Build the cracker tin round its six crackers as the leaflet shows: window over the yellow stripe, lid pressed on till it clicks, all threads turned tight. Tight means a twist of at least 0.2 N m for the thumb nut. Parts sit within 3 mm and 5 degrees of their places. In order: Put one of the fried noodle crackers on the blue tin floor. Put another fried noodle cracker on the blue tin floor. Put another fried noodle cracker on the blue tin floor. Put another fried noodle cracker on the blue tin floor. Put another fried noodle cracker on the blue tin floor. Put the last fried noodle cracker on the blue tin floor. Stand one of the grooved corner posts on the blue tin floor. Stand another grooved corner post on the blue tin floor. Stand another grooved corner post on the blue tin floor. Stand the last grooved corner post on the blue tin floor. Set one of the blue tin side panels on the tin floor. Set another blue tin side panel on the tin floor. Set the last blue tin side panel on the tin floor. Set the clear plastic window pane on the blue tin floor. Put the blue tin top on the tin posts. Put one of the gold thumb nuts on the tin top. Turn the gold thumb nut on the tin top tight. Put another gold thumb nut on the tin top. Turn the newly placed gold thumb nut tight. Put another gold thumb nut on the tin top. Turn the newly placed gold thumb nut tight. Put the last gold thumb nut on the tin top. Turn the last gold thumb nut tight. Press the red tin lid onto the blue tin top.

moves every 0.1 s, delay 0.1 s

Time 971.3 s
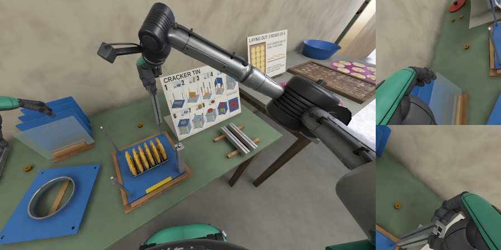C548 R471569352504600507446497584018t515530624i523564626m507563625r490543556l479539553e562546307 L379579321500600499459499409096t515518620i521389621m504388622r488387618l472390598e372528216 E493542

R500544500
R500536500
R500525500
R500517500
R500509500
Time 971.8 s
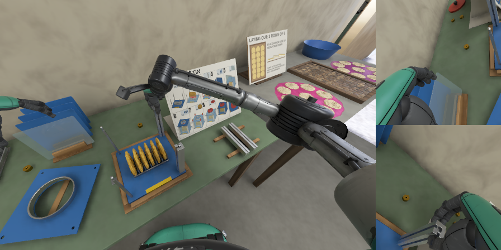C548 R471587352504600507446497584018t515530624i523564625m507563625r490543556l479539553e564554305 L379579321500600499459499409096t515518620i521389621m504388622r488387618l472390598e372528216 E493542

hold
hold
R500500500499500500500t501515495i499492498m500493497l500499501
Rt500505499i500497499m500497499
Rt500499500i500501500m500501500l500501500
Rt500499500l500501499
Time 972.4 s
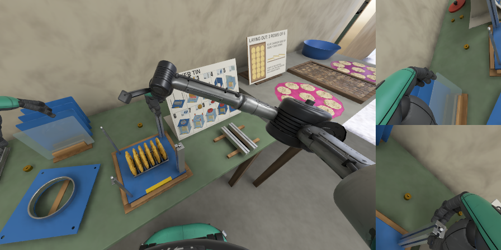C548 R471589352504600506446497584020t515529624i524564626m507564625r490543556l479538554e564554305 L379579321500600499459499409096t515518620i521389621m504388622r488387618l472390598e372528216 E493542

Rt500499500i500502500m500502500
Rt500498500i500503500m500502500
Rt500495500i500505500m500505500r500499501l501500501
Ri500503500r500500503l501500502
Rt500497500r500499505l500501504
Rr500496505l500500503
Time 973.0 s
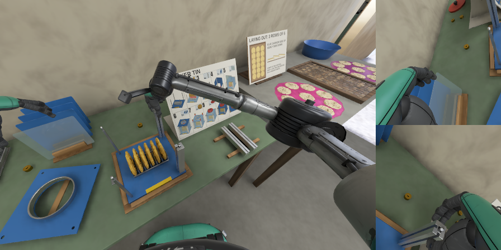C548 R471589352504600506446497584031t515523625i523570626m507570625r490543559l479540555e564554305 L379579321500600499459499409096t515518620i521389621m504388622r488387618l472390598e372528216 E493542

R501497500r500498505l500500503
R501486500r500499504
R501472500t500501500r500501503l500500502
R506462498500497500500r500500502
R516463496500493500500l501500501
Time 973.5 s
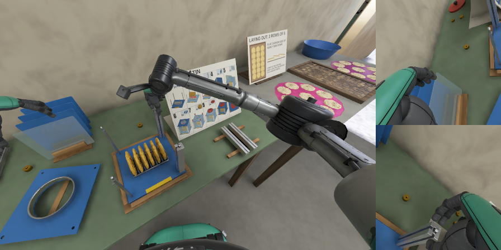C548 R471580351504600506445497583031t515524625i524570626m507570625r490541565l478539559e564551306 L379579321500600499459499409096t515518620i521389621m504388622r488387618l472390598e372528216 E493542

R536485493499484500500e540495493
R553511489499476499500r500500501e560505483
R563527487498472499500e568511473
R564530486498471500500e564510467
R563529486498471500500
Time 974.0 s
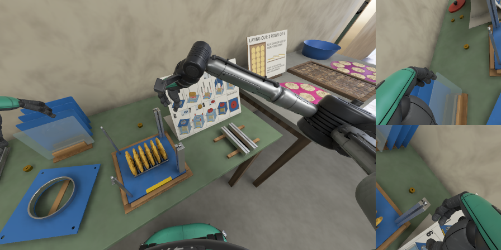C548 R492582347503600506421499561031t515524625i524570626m507570625r490540566l479539559e590552296 L379579321500600499459499409096t515518620i521389621m504388622r488387618l472390598e372528216 E493542

R562530486498471500500
R562530486497471500500
R562530487497471500500
R563530487497471500500
R563530488498471500500
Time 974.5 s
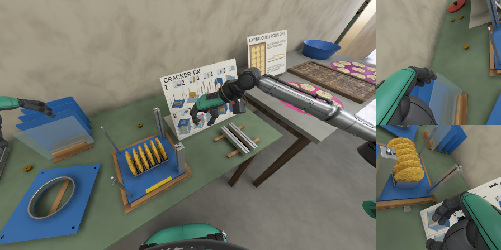C548 R527598339500600503401500511031t515524625i524570626m507570625r490540566l479539559e610552279 L379579321500600499459499409096t515518620i521389621m504388622r488387618l472390598e372528216 E493542

R563531487498471499500
R562530487498471499500
R561530487497472499500e507497490
R557528489497474500500
R546522491498479500500
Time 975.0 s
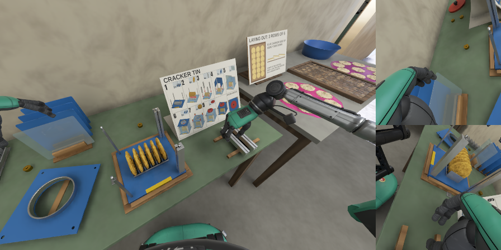C548 R554611333500600501405500468031t515524625i524570626m507570625r490540566l479539559e615551272 L379579321500600499459499409096t515518620i521389621m504388622r488387618l472390598e372528216 E493542

R532516493499485499500
R517508496499492499500
hold
hold
hold
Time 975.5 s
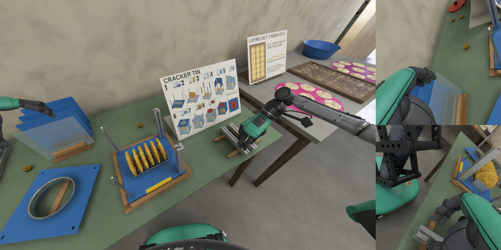C548 R565616331500600499413500451031t515524625i524570626m507570625r490540566l479539559e616552272 L379580321500600499459499409096t515518620i521389621m504388622r488387618l472390598e372528216 E493542

hold
R500508500
R500516500
R500522499
R500521499
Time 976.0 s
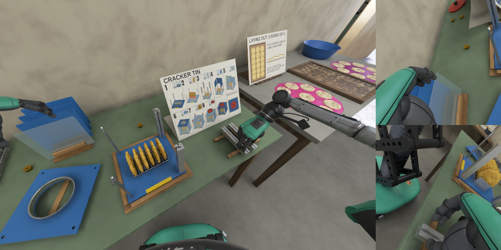C548 R566623330500600498413500451031t515524625i524570626m507570625r490540566l479539559e615554272 L379580321500600499459499409096t515518620i521389621m504388622r488387618l472390598e372528216 E493542

R500519500
R500515500
R500509500
hold
hold
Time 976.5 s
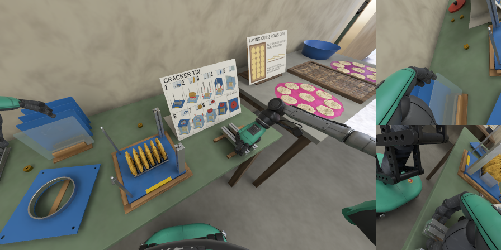C548 R565628330500600499413500451031t515524625i524570626m507570625r490540566l479539559e613556273 L379580321500600499459499409096t515518620i521389621m504388622r488387618l472390598e372528216 E493542

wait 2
Rt500503500i500496500m499497500
Rt500505500i500494500m499495500
Rt500505500i500494500m500495500
Rt500505500i500494500m500495500
Rt500501500i500499500m500498500
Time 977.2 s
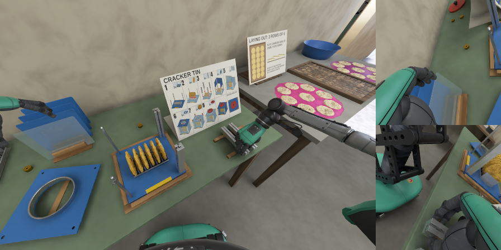C548 R565628330500600499413500451021t515528625i524564626m506564626r490540566l479539559e613556273 L379580321500600499459499409096t515518620i521389621m504388622r488387618l472390598e372528216 E493542

Rt500505499i500497499m500499499r500500499
Rt501509497i499496498m500498498r500500497l500500497
hold
Rt500509498i499494499m500496499r500500497
Rr500500497l501500498
R500498500l501501498
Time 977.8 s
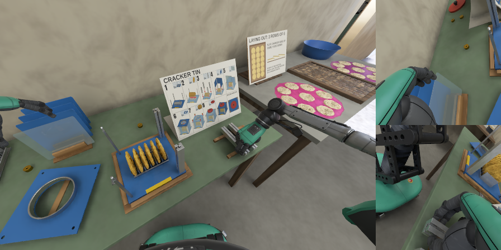C548 R565628330500600499413500451020t515529624i524564626m506564625r490540562l479540556e613556273 L379580321500600499459499409096t515518620i521389621m504388622r488387618l472390598e372528216 E493542

R499490502r500500497l501501498
R498479504t501509498r500500497l500500498
R496470508
R494468510r500501498l500500498
R491468514
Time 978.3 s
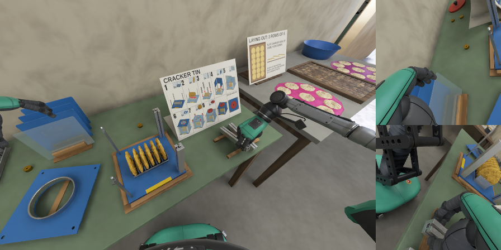C548 R564616334500600499413500451020t515529625i524563626m507564625r490541558l479540553e613554274 L379580321500600499459499409096t515518620i521389621m504388622r488387618l472390598e372528216 E493542

R490469516e493493514
R489472519r499501499l500501499
R488474521
R487477523
R486478525
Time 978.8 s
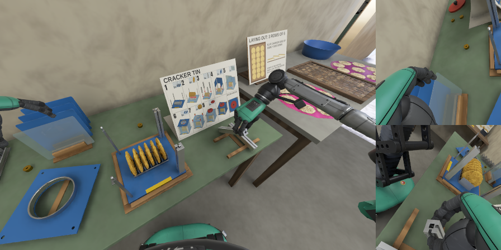C548 R558603344500600498413499451020t515529625i524563626m507564625r490542557l478541552e607552283 L379579321500600499459499409096t515518620i521389621m504388622r488387618l472390598e372528216 E493542

R484481527
R483484528
R484486528
R486484525
R491477516
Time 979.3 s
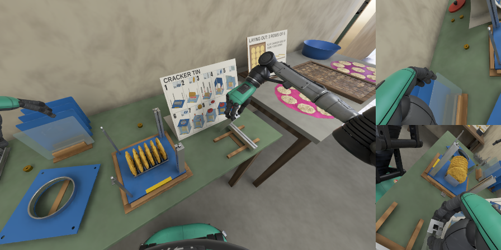C548 R550595358500600498413499451020t515529625i524563626m507564625r490542557l478541552e595550294 L379579321500600499459499409096t515518620i521389621m504388622r488387618l472390598e372528216 E493542

R496470506
R500470500
R501476499
R501486500
hold
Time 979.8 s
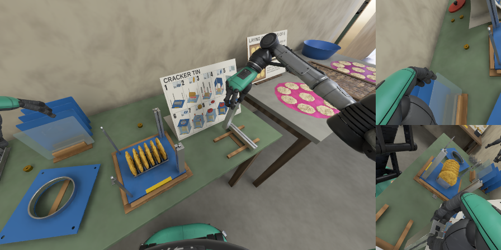C548 R550584359500600499413500451020t515529625i524563626m507564625r490542557l478541552e593546297 L379579321500600499459499409096t515518620i521389621m504388622r488387618l472390598e372528216 E493542

hold
hold
hold
R500489499t502514496i499493497m499494498r500501500
R500477499t502521493i499489496m499491496e501489502
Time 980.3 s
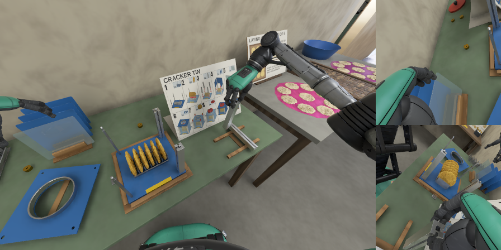C548 R550583358501600498413500451020t515529625i524563626m506564625r490542557l478541552e593546297 L379579321500600499459499409096t515518620i521389621m504388622r488387618l472390598e372528216 E493542

R500464500r500501499e501483502
R499458499t502521493m500491496
R492451497500503500500
R483447495500507500500m500491497
R469450491499512500500
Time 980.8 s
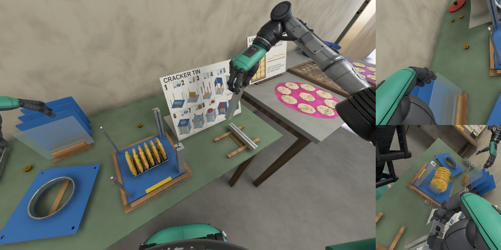C548 R545559357500600499410500457018t515530624i524562625m507564625r490543556l478541551e592537298 L379579321500600499459499409096t515518620i521389621m504388622r488387618l472390598e372528216 E493542

R455458488499517501500
R444472485499521501500e499496501
R439482483498524501500e500498500
R437489482498525501500
R437489483498525502500
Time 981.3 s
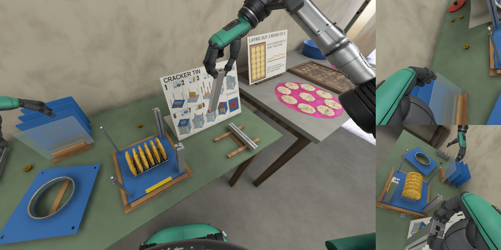C548 R520548351499600497401499490018t515530624i524562625m507564625r490543556l478541551e591535300 L379579321500600499459499409096t515518620i521389621m504388622r488387618l472390598e372528216 E493542

R436490483499525502500
R436490483499525502500
R436490482499525502500e480489509
R436490483499525502500e475485510
R436490483499525502500
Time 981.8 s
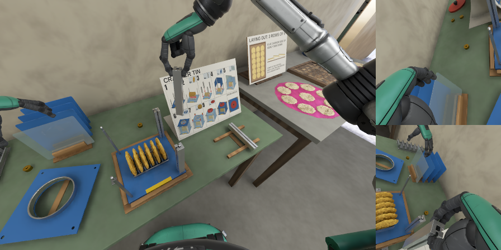C548 R484542342495600496407497536018t515530624i524562625m507564625r490543556l478541551e581531304 L379579321500600499459499409096t515518620i521389621m504388622r488387618l472390598e372528216 E493542

R435491483499525502500
R435490483499525502500
R435490483499525502500
R436490483499525502500
R437490483499525501500e438474496
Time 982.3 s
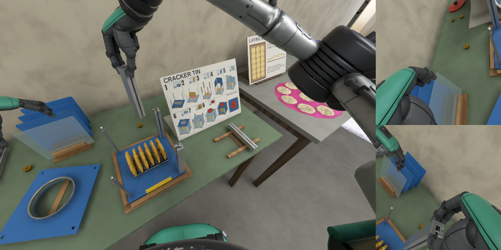C548 R452537334490599496430496572018t515530624i524562625m507564625r490543556l478541551e557521308 L379579321500600499459499409096t515518620i521389621m504388622r488387618l472390598e372528216 E493542

R441491485500523501500e439474490 Le500500500
R447493486500521501500e444473484 Le500499501
R457498488500517501500e457470481
R468508491500514500500e467476482
R482514496e483483488
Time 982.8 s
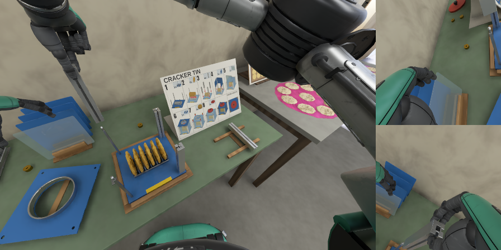C548 R431536328489599498453497588018t515530624i524562625m507564625r490543556l478541551e532507301 L380579320500600499459499409096t515518620i521389621m504388622r488387618l472390598e372528216 E493542

R493514499500503501500e495490495
R500511501500501501500e502495499
Re501499500
Rt503520494m499490496l500501499
hold
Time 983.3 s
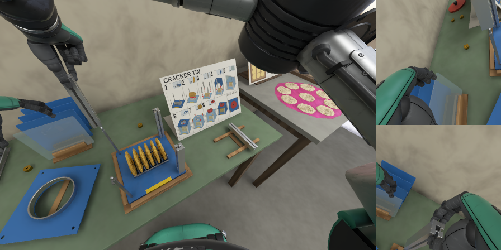C548 R429541328488599498456496590018t516530624i524562625m507564625r490543556l478542551e531505300 L379579320500600499459499409096t515518620i521389621m504388622r488387618l472390598e372528216 E493542

hold
hold
Rt503521493l501499502
hold
Rl501499502
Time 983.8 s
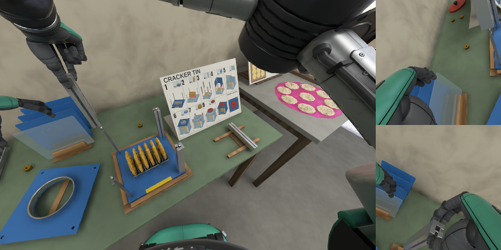C548 R429541328488599498456496590018t516529624i524562625m506563625r490543556l478541552e531505300 L379579321500600499459499409096t515518620i521389621m504388622r488387618l472390598e372528216 E493542

Rt502521493l501498501
hold
Rl501498501
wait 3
R501501500
R502502501500499500500
R503502501
R503502502500498500500
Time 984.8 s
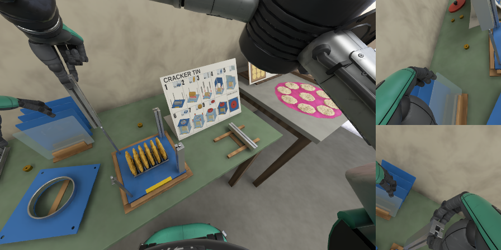C548 R429541328488599498455496589018t516529624i524562625m506563625r490543557l479539553e532505300 L379579321500600499459499409096t515518620i521389621m504388622r488387618l472390598e372528216 E493542

R503502501
R502502501
R501503500500499500500
R501505500
R501506500
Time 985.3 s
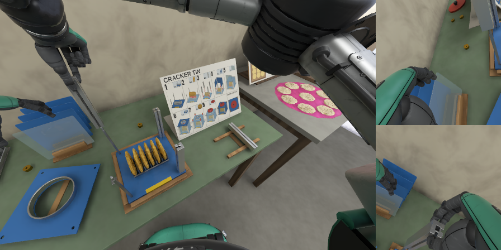C548 R430543329488599498453496588018t516529624i524562625m506563625r490543557l479539553e533507301 L379579321500600499459499409096t515518620i521389621m504388622r488387618l472390598e372528216 E493542

R501506500
hold
R500501499
hold
hold
hold
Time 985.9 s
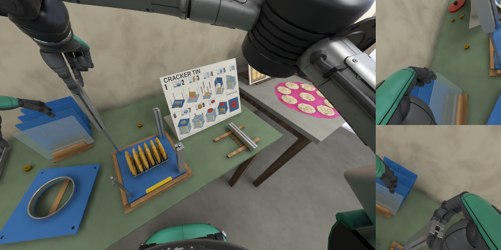C548 R430545329488599498453496588018t516529624i524562625m506563625r490543557l479539553e533507302 L379579321500600499459499409096t515518620i521389621m504388622r488387618l472390598e372528216 E493542

R498508499500500499500
R496517499500500498500
R496528499500500498500
R498535500e497511503
R500544500e500517505
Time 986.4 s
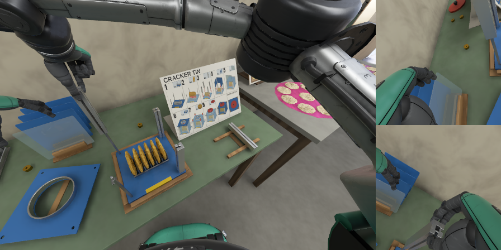C548 R429556328491600498453497588018t516529624i524562625m506563625r490543557l479539553e531511302 L379579321500600499459499409096t515518620i521389621m504388622r488387618l472390598e372528216 E493542

R501548500e500528507
R501552500e500541508
R500549500e500543506
R501546499e500542503
R500537500e500533501
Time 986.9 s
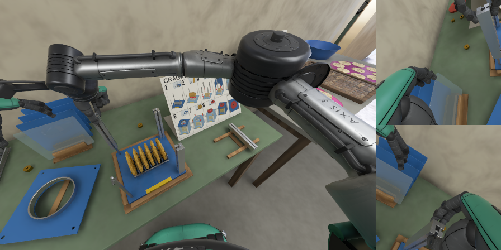C548 R429581328491600498453498588018t516529624i524562625m506563625r490543557l479539553e531529305 L379579320500600499459499409096t515518620i521389621m504388622r488387618l472390598e372528216 E493542

R500524500e499522499
R501518500e499517499
R500507500
hold
hold
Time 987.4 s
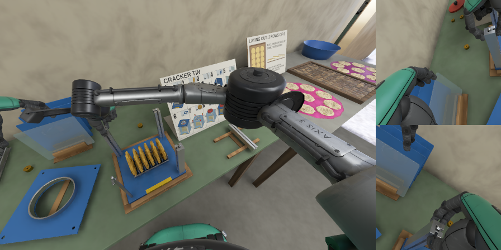C548 R429589328491600498453497588018t517529625i524562625m506563625r490543557l479539553e531537305 L379580321500600499459499409096t515518620i521389621m504388622r488387618l472390598e372528216 E493542

hold
R500500500t501511497i499495498m500495498
Rt501500500i500499500m500499500
Rt500499500i500501500m500501500
Rt500499500i500502500m500502500
Rt500499500i500502500m500503500
Rt500498500i500503500m500503500
Rt499495500i500505500m500504500r500499502l500500502
Rt499497500r500497504
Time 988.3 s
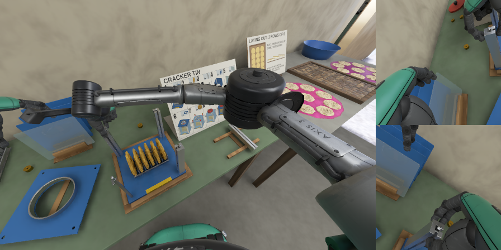C548 R429589328491600498453497588027t517525625i524567625m507567625r490542557l479539553e531537305 L379580321500600499459499409096t515518620i521389621m504388622r488387618l472390598e372528216 E493542

Ri499503500m500502500r500498506l500500504
Rt499500500
R501493500
R501480500r500500502l501500502
R503466500r500500502
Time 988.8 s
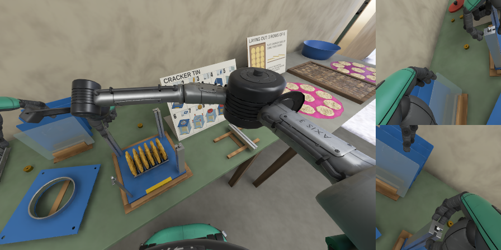C548 R429586328490600498453497588031t515523625i523570625m507569625r490540563l479539558e532536305 L379580321500600499459499409096t515518620i521389621m504388622r488387618l472390598e372528216 E493542

R507458500501498500500r500500502
R521468501501493499500r500500502l500501501
R542490503501487499500e549496512
R559509505500482499500e568505511
R566518505500480499500e575511505
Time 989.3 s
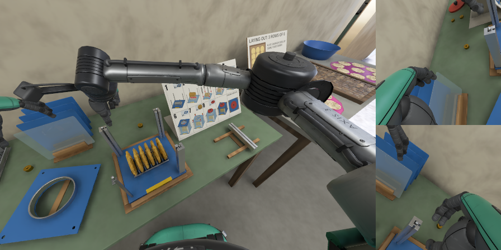C548 R444576329492600498440496580031t515523625i523570625m507569625r490540566l479539560e549532309 L379580321500600499459499409096t515518620i521389621m504388622r488387618l472390598e373528216 E493542

R566518505500480499500e573512497
R565521504500480499500e572513490
R564520503501480499500e567510484
R564521503501479499500e563508479
R564520504500479499500e558506475
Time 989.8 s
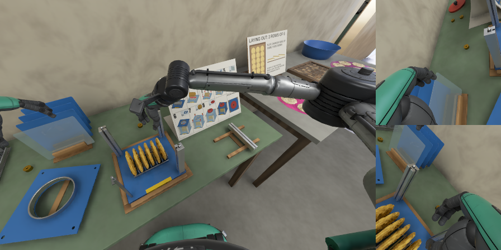C548 R476585331494600498416496555031t515523625i523570625m507569625r490540566l479539560e583537303 L379580321500600499459499409096t515518620i521389621m504388622r488387618l472390598e372528216 E493542

R565521505500480499500e551507472
R565520504500480499500e547506469
R565520504500480499500e540506469
R564520504500479499500e534506470
R564520504500479499500e528506472
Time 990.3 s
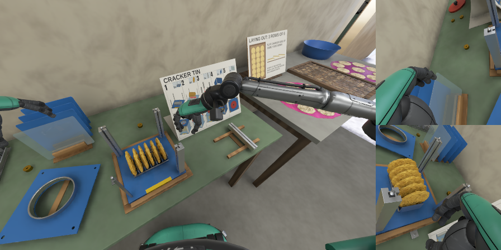C548 R508595333496600497403497523031t515523625i523570625m507569625r490540566l479539560e606540288 L379579321500600499459499409096t515518620i521389621m504388622r488387618l472390598e372528216 E493542

R564520505500480499500e523505475
R565521505500480499500e518504478
R565521505501480499500e514503482
R565520504501479499500e510502486
R565521504501480499500e507503490
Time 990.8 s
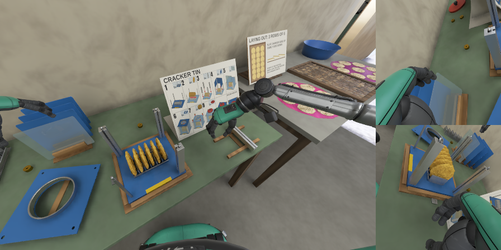C548 R540605335499600498401498488031t515523625i523570625m507569625r490540566l479539560e615541277 L379579321500600499459499409096t515518620i521389621m504388622r488387618l472390598e372528216 E493542

R564520505500480499500e504502493
R563520505500480499500
R561519504500481499500
R553517503501484499500
R540513502500488498500
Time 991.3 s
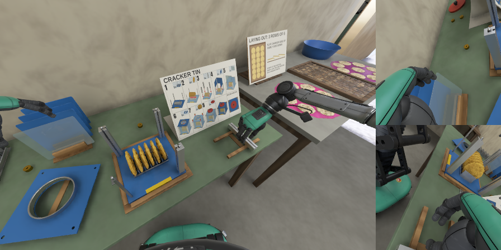C548 R570614336499600499409499457031t515523625i523570625m507569625r490540566l479539560e616543275 L379579321500600499459499409096t515518620i521389621m504388622r488387618l472390598e372528216 E493542

R524508501500492498500
R510504501
R502501500
R500500500
R500500500500500500500
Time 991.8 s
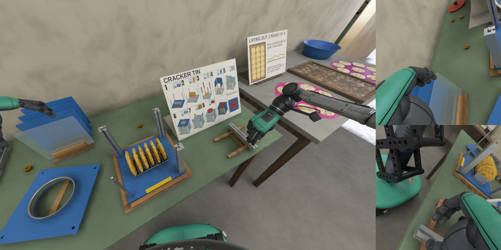C548 R577616337501600499413500451031t515523625i523570625m507569625r490540566l479539560e615544276 L379579321500600499459499409096t515518620i521389621m504388622r488387618l472390598e372528216 E493542

hold
R500501500
R500507500
R500515500
R500520499
R500521499
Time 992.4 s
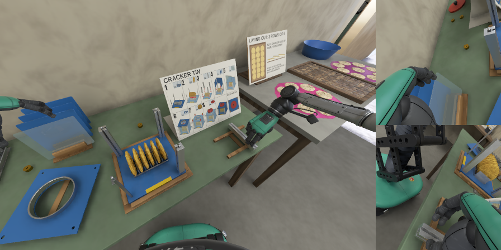C548 R577621337501600499413500451031t515523625i523570625m507569625r490540566l479539560e614546277 L379579321500600499459499409096t515518620i521389621m504388622r488387618l472390598e372528216 E493542

R500519500
R500515500
R501509500e498500502
hold
hold
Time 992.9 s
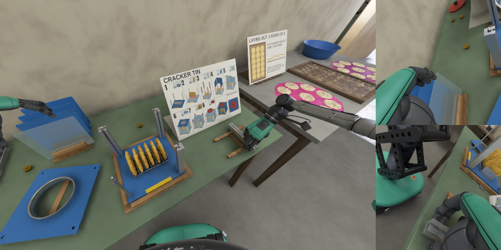C548 R577628337501600499413500451031t515523625i523570625m507569625r490540566l479539560e612548278 L379580321500600499459499409096t515518620i521389621m504388622r488387618l472390598e372528216 E493542

hold
Rt500504500i500497500m500497500
Rt500507500i500495500m500495500
Ri500495500m500495500
Rt500506500i500495500m500495500
Rt500502499i500499500m500499500
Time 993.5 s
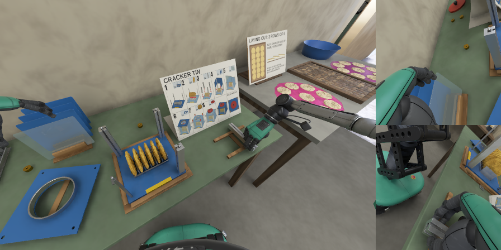C548 R577628337501600499413500451021t515529625i524565626m507565626r490540566l479539559e612548278 L379580321500600499459499409096t515518620i521389621m504388622r488387618l472390598e372528216 E493542

Rt500507498i500497499m500497499r500500499l500500499
Rt500509497m499497498r500500497l500500497
Rl501500497
R499498500t501509498i499495499m500495498r500500497
R498489502r500500497l501501498
R497478504t501508498l500500498
R496470508r500500497l500500498
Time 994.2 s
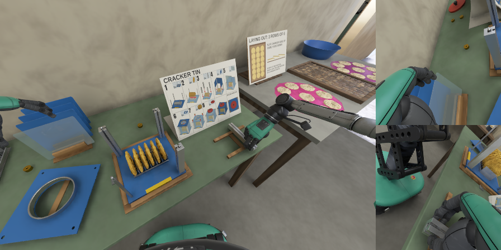C548 R576624337501600499413500451020t515530624i523564626m507565625r490540561l479540555e613547278 L379580321500600499459499409096t515518620i521389621m504388622r488387618l472390598e372528216 E493542

R494468510r500500497l500500498
R492468514
R490470516r500501498l500501498
R489471519
R487473521
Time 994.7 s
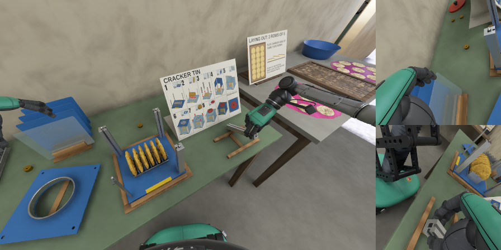C548 R573610344501600499413500451020t515530624i523564626m507564625r490541558l479540553e610544282 L379580321500600499459499409096t515518620i521389621m504388622r488387618l472390598e372528216 E493542

R486476523r500501499l500501499e483493520
R485479526e479493522
R485482527e475495525
R484485528e472496524
R484485527
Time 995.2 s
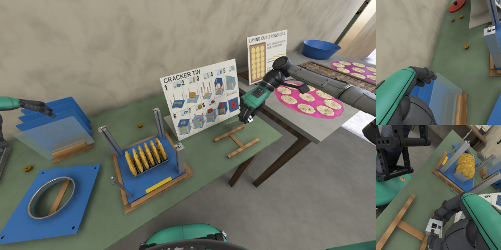C548 R565598358501600499413500451020t516530624i523564626m507564625r490542557l478542552e599541293 L379579321500600499459499409096t515518620i521389621m504388622r488387618l472390598e372528216 E493542

R485484525
R490477516
R496470507
R501470500
R501476499
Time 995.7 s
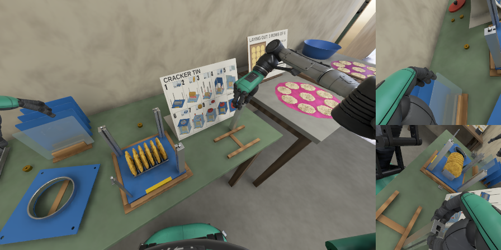C548 R561588365501600499413500451020t516530624i523564626m507564625r490542557l478542552e591536299 L379579320500600499459499409096t515518620i521389621m504388622r488387618l472390598e372528216 E493542

R500487499
hold
R500499500
hold
hold
